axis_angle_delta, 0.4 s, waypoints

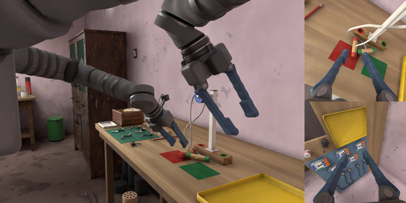R 502 -266 247, 43 -34 -84, 85 -16 50, 50. L 669 96 71, 65 -3 -76, 11 -98 14, 46. Camera 49 -542 358, 61 78 -14, 79 -61 0

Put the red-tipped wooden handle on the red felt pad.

right position: 0.0 0.0 0.0
left position: 1.5 -0.2 -4.4; rotation: -0.04 -0.10 -0.99 0.5; gripper: 4.2
